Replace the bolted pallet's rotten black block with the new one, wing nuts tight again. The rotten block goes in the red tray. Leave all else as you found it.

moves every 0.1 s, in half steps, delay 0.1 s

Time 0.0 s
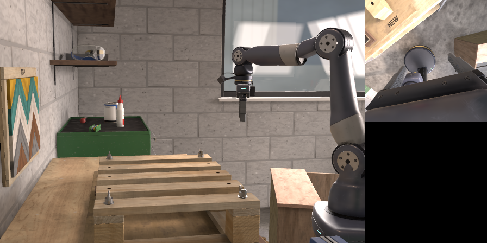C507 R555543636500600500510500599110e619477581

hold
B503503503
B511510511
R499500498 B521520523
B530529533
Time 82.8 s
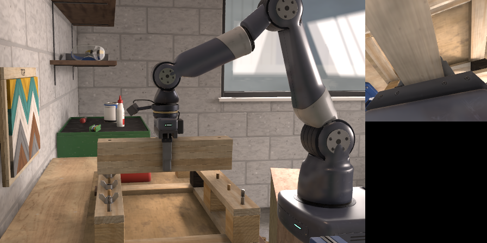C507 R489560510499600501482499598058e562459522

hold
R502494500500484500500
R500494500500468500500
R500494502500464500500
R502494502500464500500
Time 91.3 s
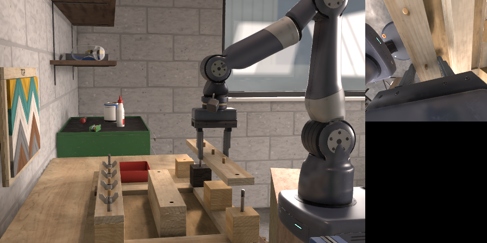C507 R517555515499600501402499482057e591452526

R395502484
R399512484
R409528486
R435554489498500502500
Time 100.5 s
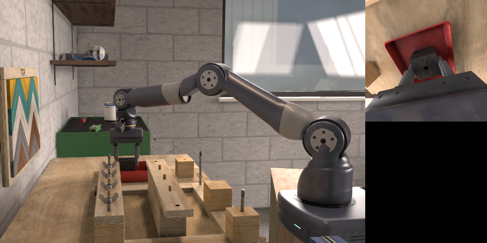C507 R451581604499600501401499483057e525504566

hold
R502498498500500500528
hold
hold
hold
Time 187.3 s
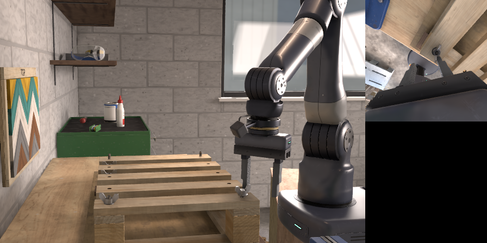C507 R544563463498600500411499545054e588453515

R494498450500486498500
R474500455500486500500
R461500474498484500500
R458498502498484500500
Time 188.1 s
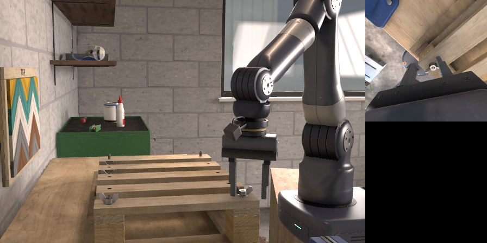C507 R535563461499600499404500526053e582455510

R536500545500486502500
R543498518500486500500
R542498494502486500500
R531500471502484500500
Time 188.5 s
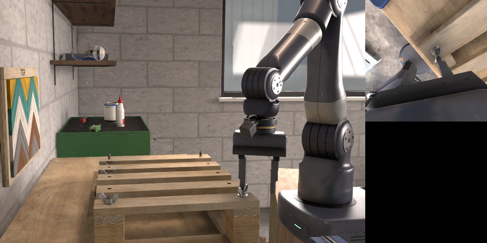C507 R543563467498600500401498515054e589453517

R512500449500486500500
R490500448500486498500
R472498463498486498500
R461498488498484500500
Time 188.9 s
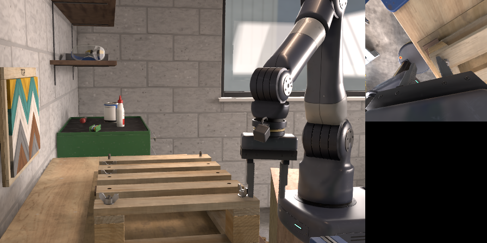C507 R543563458499600500400499505053e587454512

R458498512498484500500
R465498535500486500500
R478498557500486502500
R501500562500486502500
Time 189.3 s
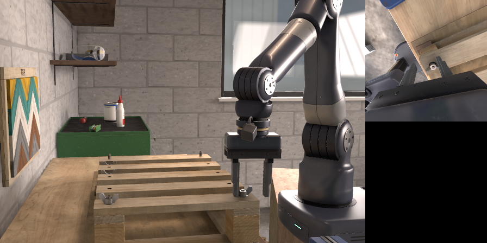C507 R535563463499600500400499492053e584454513

R522500553500486500500
R537500530500486500500
R542500508502486500500
R539500482502486500500
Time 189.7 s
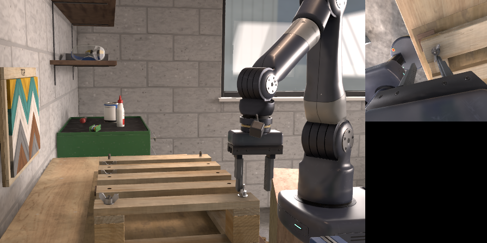C507 R540563471499600499401498483054e588453518

R528500457500486500500
R508500448500486500500
R484498455500484500500
R467498477500484500500
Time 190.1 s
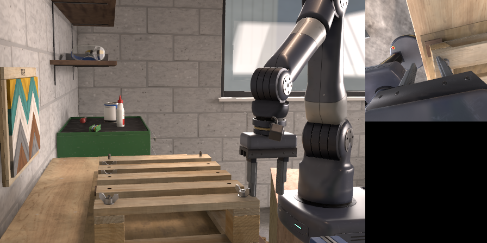C507 R544563462498600500404499473053e588453515

R458498498498486500500
R457498522498486500500
R462498548498486500500
R481500561500486500500
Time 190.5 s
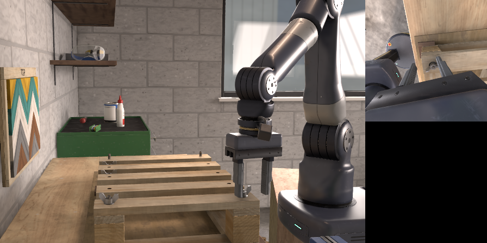C507 R536563463499600500407499462053e584454512

R504500556500486500500
R526500539500486500500
R539500520502486500500
R544500496502486500500
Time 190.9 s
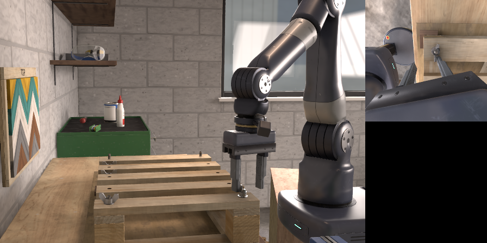C507 R538563473499600499412499453054e587453518

R541500468500484500500
R524498455500484500500
R502498454500486500500
R479500467500486500500
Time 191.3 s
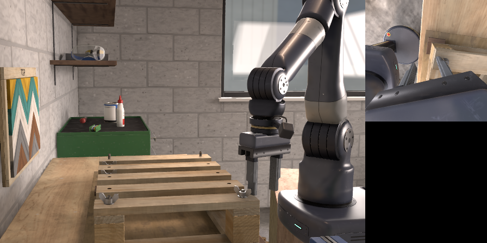C507 R544563466499600500418499443053e589452517

R461500484500486500500
R458500492498488500500
R466502495
R474504503500504500500
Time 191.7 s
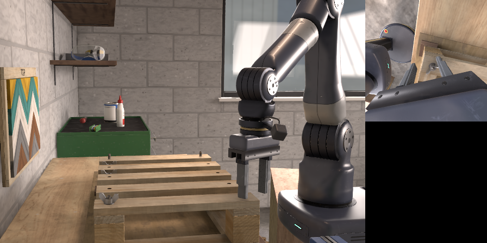C507 R537563462499600499423499436053e584454512

R476504509500518500500
R480504511500520500500
hold
hold
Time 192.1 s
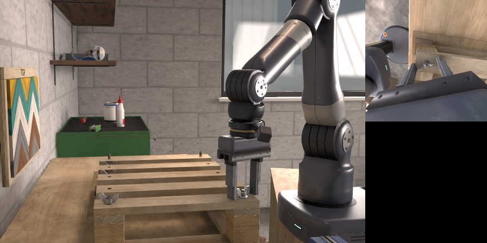C507 R532564463499600500417499444053e581455511

hold
R500498502500500500475
hold
hold
hold
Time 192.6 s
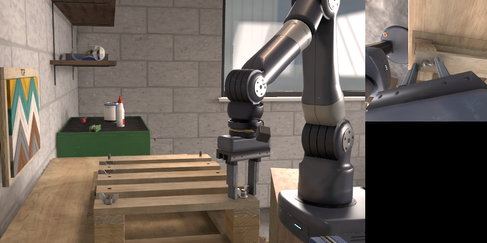C507 R533564463499600500417499444042e581455511

hold
R500500500498506502500
R500500500498540502500
R500500500498574500500
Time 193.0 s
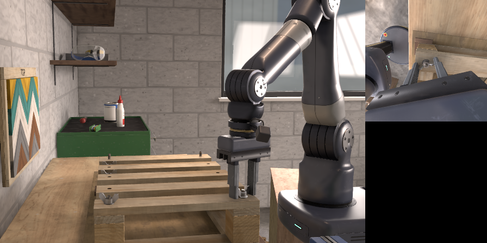C507 R533564463499600500416499445040e581455511

R500500500498592500500
R500500500498596500500
R500500500500596500500
R500498500500590500500
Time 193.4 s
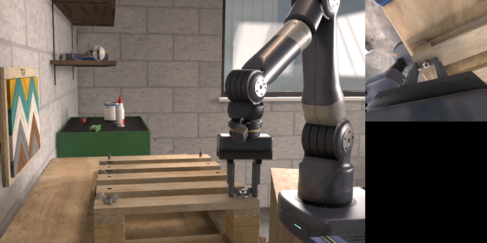C507 R533564463499600500400499504040e581455511

R500498500498558500500
hold
hold
R500500502500502500500
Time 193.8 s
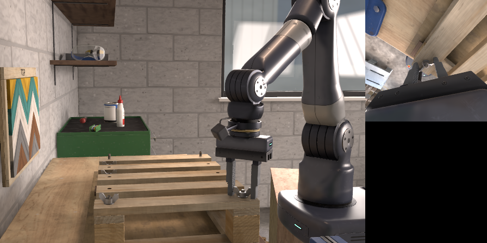C507 R532564463499600499411500545039e581455511

hold
hold
R500500502500500500514
hold
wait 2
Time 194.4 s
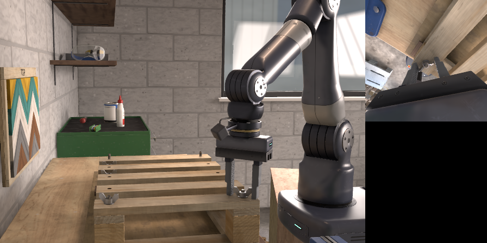C507 R532564463499600499411499545049e581455511

R500494502
R500472502
R496454506
R469462523500494500500
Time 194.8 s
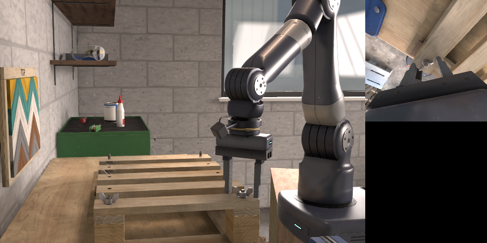C507 R532562463499600499411499545053e582454512

R438482543500486500500
R418496556500482500500
R416498558502480500500
R416500558502480500500
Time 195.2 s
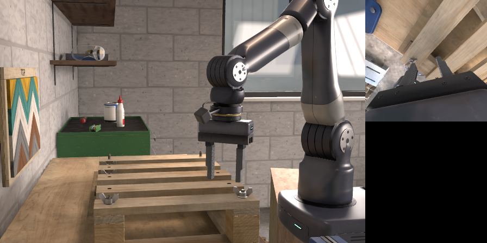C507 R521557471499600499407500537053e580454514

R416500558500480502500
R416500558500480502500
R414500560500480500500
R414500558500482500500
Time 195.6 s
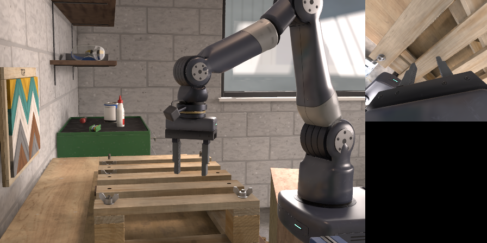C507 R503557483499600499403499523053e570457515

R416500558502482502500
R416500558502480502500
R416498558500480500500
R414498558500480500500
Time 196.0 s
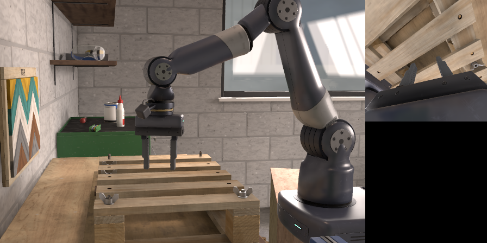C507 R481557497500600500400500506053e554464517

R416500558500480502500
R416500558500480502500
R418500556500482502500
R424508551502484502500
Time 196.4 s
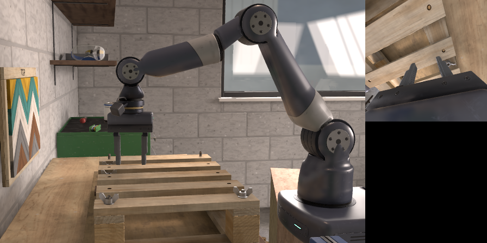C507 R465557508500600499400500493053e544470520

R436514545502484500500
R463510528500490500500
hold
hold
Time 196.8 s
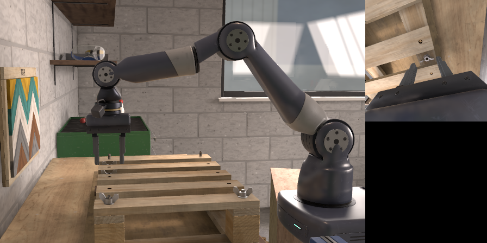C507 R451559517500600500402500482053e533479523

hold
hold
hold
R502498500
R502498498
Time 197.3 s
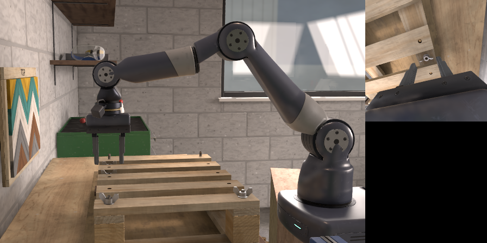C507 R451559517500600500402500483053e533479523

hold
hold
R504498502
hold
R502510502500502500500
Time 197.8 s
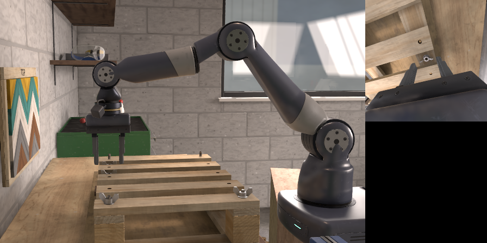C507 R452559516500600500402500483053e534479523

R500536502500506500500
R498546502500506502500
R500534502
R502516502
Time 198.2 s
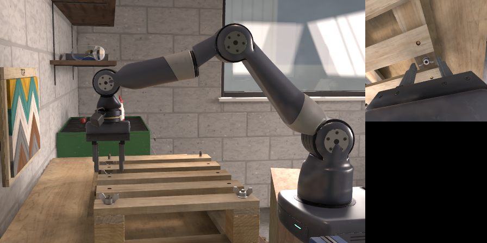C507 R451565516499600500401499486053e532480523

R502504500500500500500
hold
hold
hold
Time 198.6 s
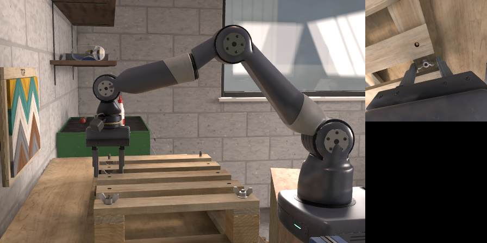C507 R451568516499600500401499486053e531481523

R502498502500500500475
hold
hold
hold
hold
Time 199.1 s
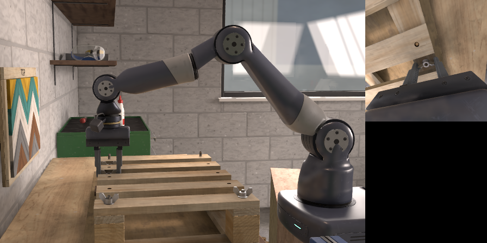C507 R451568516499600500401499486041e531481523

R502494500
R502476500
R502458502
R502450502
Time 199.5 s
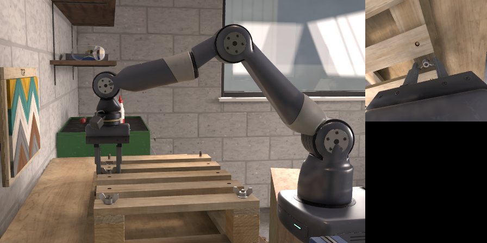C507 R451564516499600500401499486040e532481523

R500454508
R496468536
R491482570500498500500
R488494591
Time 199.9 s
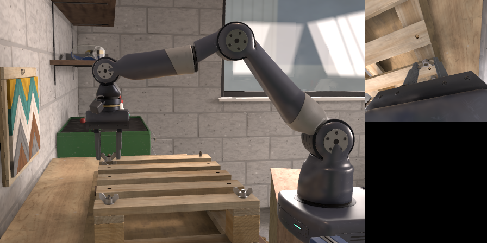C507 R450556522499600500401499486040e533479524

R488498597500498500500
R486500599
R486500595500498500500
R488502589
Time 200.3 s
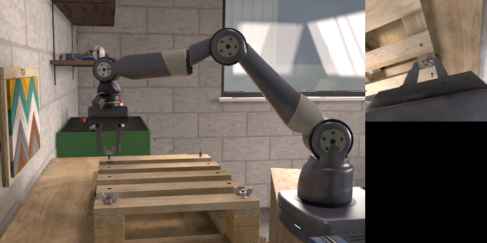C507 R447556542499600500401499484040e531482533

R489504579502498502500
R496508548
R501508516
R502506500
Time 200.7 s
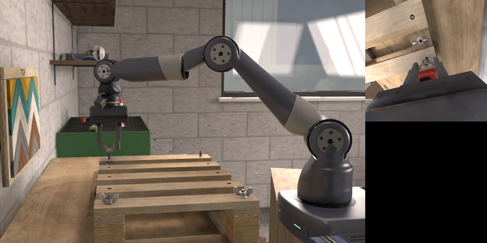C507 R445558556499600500401499483040e528487541

hold
hold
hold
R504508498
R504516498
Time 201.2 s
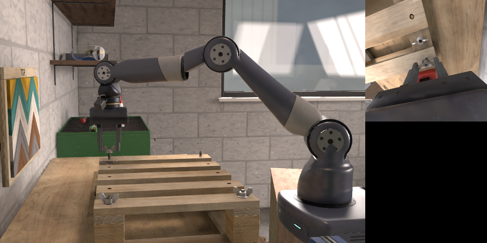C507 R445558556499600501401499483040e528487541

hold
hold
R502500500
hold
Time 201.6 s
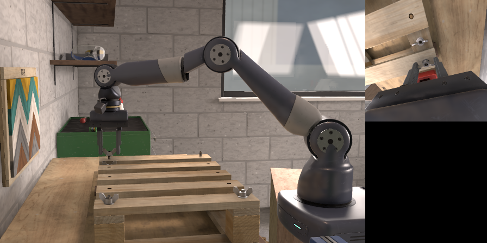C507 R445561555499600501401499483040e528487541

hold
R502504500
R502512500500506500500
R502510502500542500500
